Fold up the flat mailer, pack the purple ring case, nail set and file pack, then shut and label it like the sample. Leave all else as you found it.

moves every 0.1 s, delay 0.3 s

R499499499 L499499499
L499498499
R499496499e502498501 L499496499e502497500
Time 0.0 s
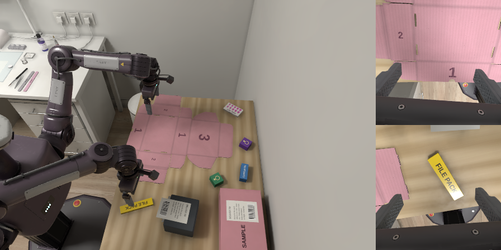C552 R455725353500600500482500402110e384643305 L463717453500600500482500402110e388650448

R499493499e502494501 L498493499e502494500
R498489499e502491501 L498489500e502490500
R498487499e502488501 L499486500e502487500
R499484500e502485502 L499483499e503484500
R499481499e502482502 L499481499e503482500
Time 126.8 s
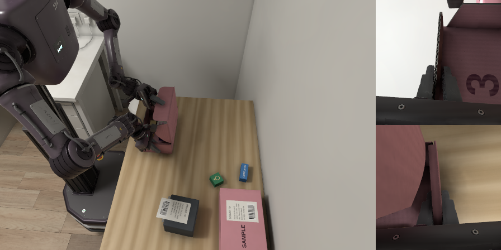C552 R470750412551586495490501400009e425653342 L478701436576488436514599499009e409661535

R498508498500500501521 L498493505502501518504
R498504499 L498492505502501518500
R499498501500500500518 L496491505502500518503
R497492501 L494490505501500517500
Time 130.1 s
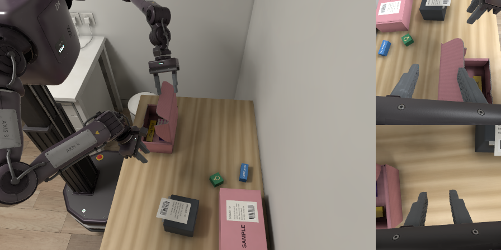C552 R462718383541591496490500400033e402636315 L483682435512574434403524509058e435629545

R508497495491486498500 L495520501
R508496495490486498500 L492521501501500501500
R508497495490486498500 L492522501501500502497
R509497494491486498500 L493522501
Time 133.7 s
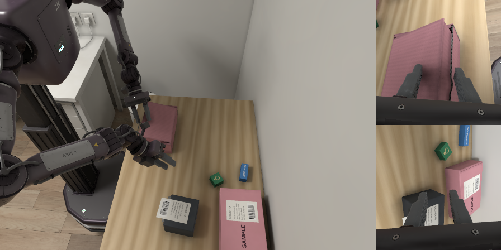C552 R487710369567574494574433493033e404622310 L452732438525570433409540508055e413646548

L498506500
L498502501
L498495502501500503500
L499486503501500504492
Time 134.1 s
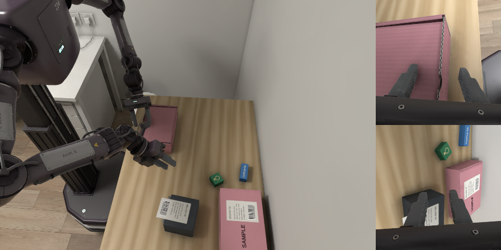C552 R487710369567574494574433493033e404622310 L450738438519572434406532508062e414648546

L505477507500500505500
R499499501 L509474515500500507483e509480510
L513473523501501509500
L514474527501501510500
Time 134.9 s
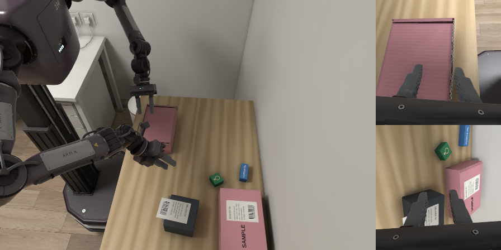C552 R487710369567574494574433493033e404622311 L455724448507576435402516509045e417637552

hold
L500500500
hold
hold
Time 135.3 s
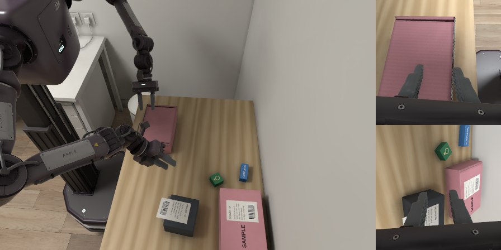C552 R487710369567574494574433493033e404622310 L456723449505576435401514509045e418636553

hold
hold
hold
R498499500
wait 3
B497498499
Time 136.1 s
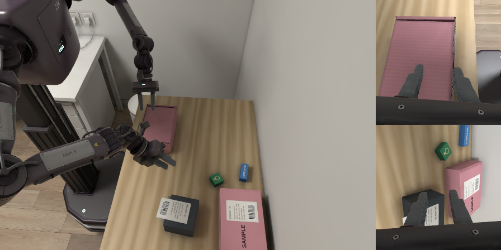C552 R487710369567574494574433493033e404622310 L456723449505576435401514509045e418636552

B487492498
B474484496
B463477494
B456472493
B455471493
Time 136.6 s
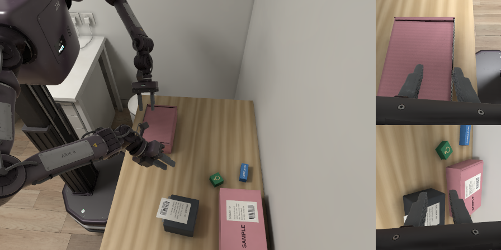C552 R486710368566575494574433493033e402621309 L455724448505576435401514509045e416636551

R500500500500499500500 B458474494
B467479495
B479486496
B492495498
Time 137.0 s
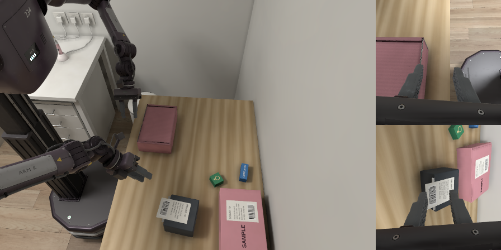C552 R467709356567574492574433491033e380621298 L437723437504576435402514511045e399636540

hold
hold
hold
hold
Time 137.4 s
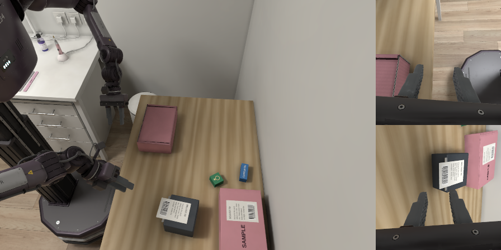C552 R452710347567574492574433491033e368622292 L424723428503576435402514512045e390636533

hold
hold
hold
hold
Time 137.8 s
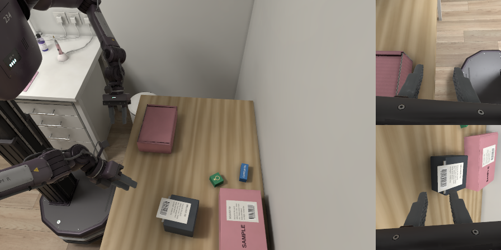C552 R454710348566575492574433491033e369621292 L426723429503576435402514512045e390636533

hold
R508510498499502493500
R515521494498503486500
R517526492497504483500
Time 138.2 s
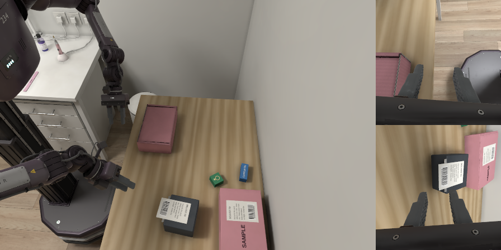C552 R453710347566574492574433491033e368621292 L425723429503576435402514512045e390636533

R519526492496505482500
R519526492496504482500
R517523493496504483500
R510514496498503489500
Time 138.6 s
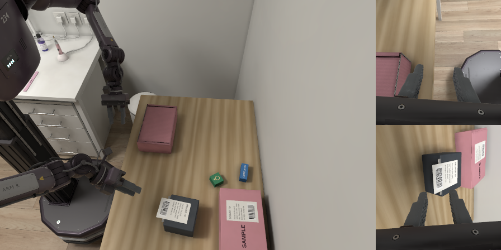C552 R458716346575565489564424490033e373629296 L425723429503576435402514512045e390636533

hold
hold
hold
R507509499499499499500
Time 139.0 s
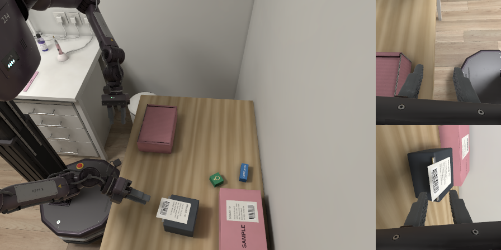C552 R467727342588543480542410491033e380643307 L425723429503576435402514512045e390636533

R516518497499499499497
R518517497e511508513
R516512497
R514505497
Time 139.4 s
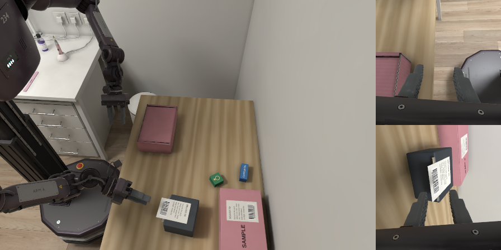C552 R468729342589542480541409491033e381644308 L425723429503576435402514512045e390636533

R512500497
R510498498500500500494
R508498498
hold
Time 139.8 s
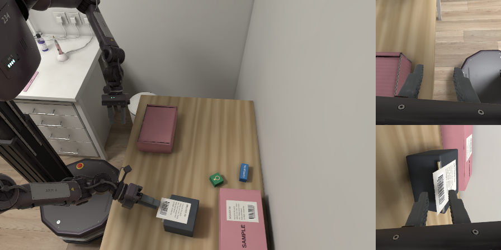C552 R476735341589542481541409492030e384647313 L425723429503576435402514512045e390636533

R500499500
hold
R499499500500500500492
hold
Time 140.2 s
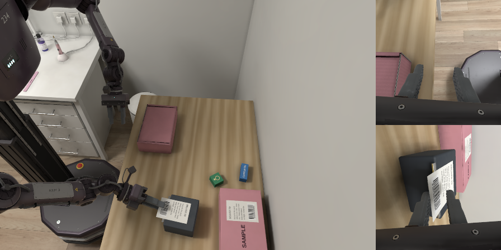C552 R480734340589542481541409492024e385647313 L425723429503576435402514512045e390636533

hold
hold
R499499500500500500493
hold
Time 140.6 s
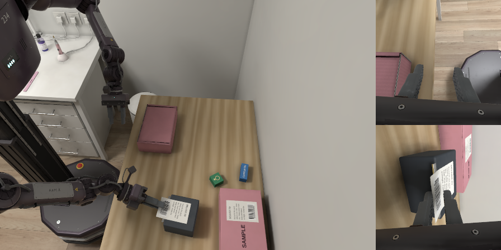C552 R480734340589542481541409492016e385647313 L425723429503576435402514512045e390636533

hold
hold
R499499500500500500493
hold
hold
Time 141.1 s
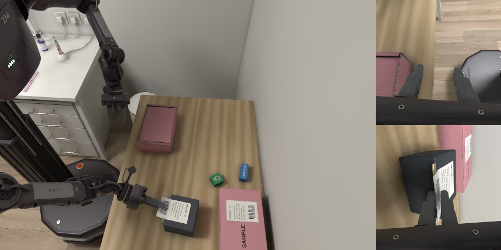C552 R480734340589542481541409492007e385647313 L425723429503576435402514512045e390636533

hold
R499498500
R500494500
R502488500
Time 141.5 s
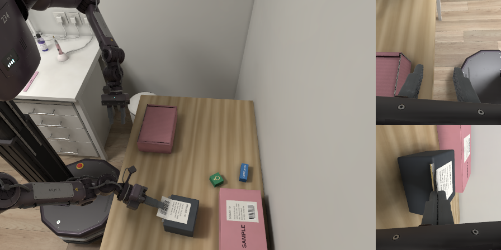C552 R480734340589542481541409491000e385647313 L425723429503576435402514512045e390636533

R504484499
R506482499
R506481498
R505479498
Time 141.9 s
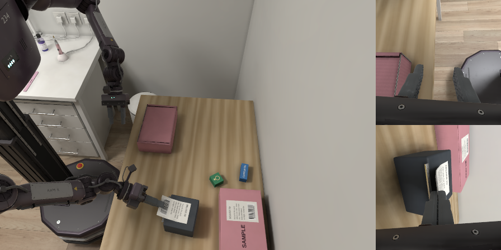C552 R480731340588542481541409491000e385645312 L425723429503576435402514512045e390636533

R505476499
R503472500e500485490
R500470500e498483489
R499476500e497488491
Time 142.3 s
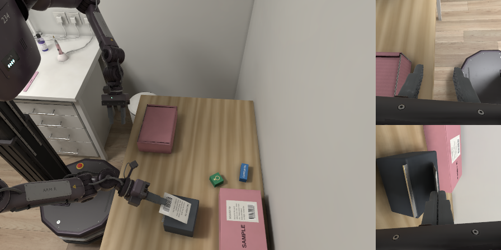C552 R483722339589542481541409491000e385641308 L425723429503576435402514512045e390636533

R499488500
hold
R500499500500500499500
hold
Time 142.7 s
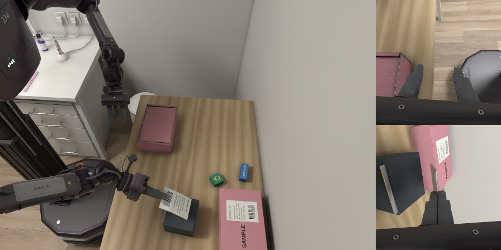C552 R484712339589542481541409491000e383635303 L425723429503576435402514512045e390636533

hold
R494499524500499500500 L517500509501500501497
R489499547500498500500 L536500517502499503500
R488499556500498500500 L544499520503499504500
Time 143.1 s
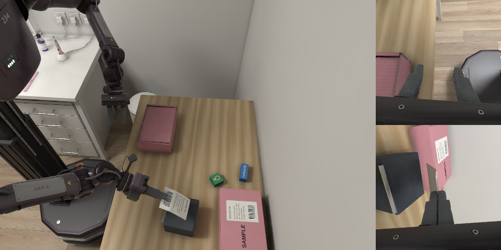C552 R484711339589542481541409492000e383635303 L425723429503576435402514512045e390637533

R489499556500498500500e520514524 L545499520503499503500
R487500555e521514528 L544499520503499503493
R486500554500498499500e520516531 L542499519503499503490
R485502553e519516534 L542499518503499503500
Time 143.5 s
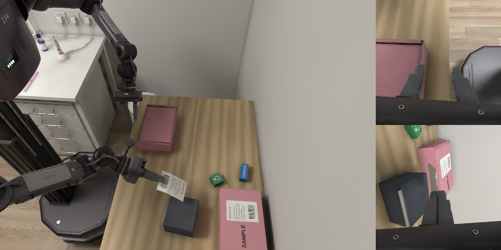C552 R480711358589542483541409492000e387639308 L440723436500578438401510511042e395636531

R486503552500498500500e518515537 L542499519503499503496
R487504553 L543499519503499503500
R486504553500498500500 L540499517502500503500
R485504552 L524499510502500502500
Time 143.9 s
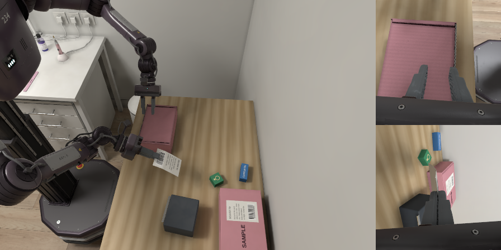C552 R474712382590542486541409493000e396646322 L460723445497580441401504510028e404635525

R485504552500498500500
R484504553e504510546
R483504553500498499500
R485504552 L498499500
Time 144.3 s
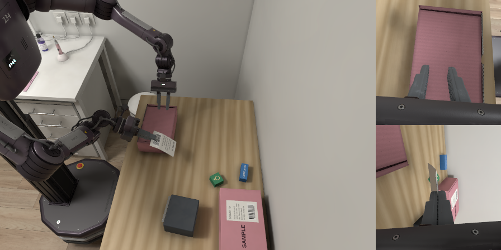C552 R469714406590542488542409495000e402652340 L474723451494582443401500510028e414633515

R487504548500498500500
R491502529
hold
hold
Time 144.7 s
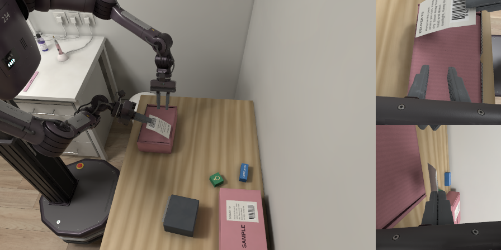C552 R462717429591541490541409496000e402656362 L473723451494582443400500510028e414633515

hold
hold
L499499500
hold
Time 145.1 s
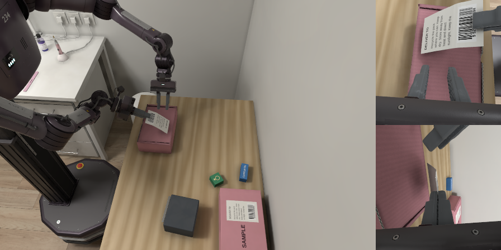C552 R461717434591542491541409497000e400658368 L474723451494582443400500510028e414633515

R499498499
hold
hold
hold
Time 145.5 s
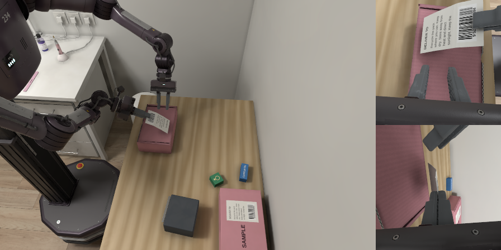C552 R461717434591542491541409497000e400658368 L474723451494582443400500510028e414633514

hold
R499505500
R499512500
R498514500
R496514500 L498499497
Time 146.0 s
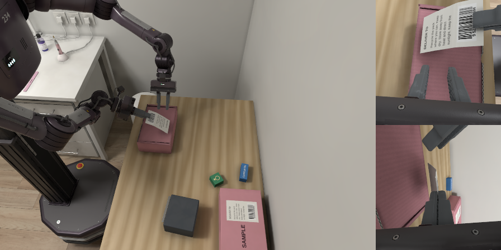C552 R461717434591542491541409497000e400657368 L474723451494582443400500510028e414633514

R493514500 L497501484
R491514500 L495503471
R491514500 L495503464
R493515500 L495503466
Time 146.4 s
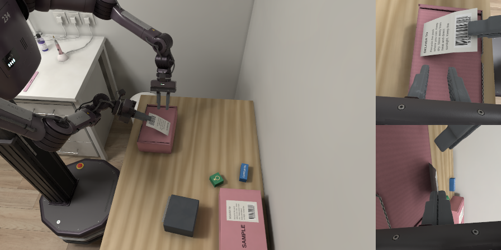C552 R461723434591541491541409497000e397660369 L474723451494582443400500510028e414633514

R494515500 L496502480
R495513500 L497502493
R496507500 L498510495
L497519492
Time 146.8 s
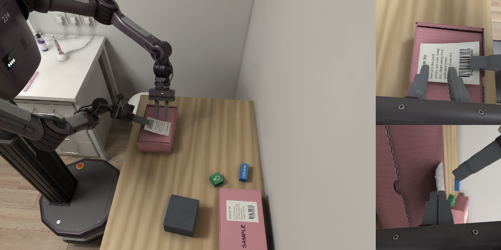C552 R458730435591541491541409497000e392663372 L472725437494582443401500510028e416636509

L497521491
L497518493
L498513497
L498508499
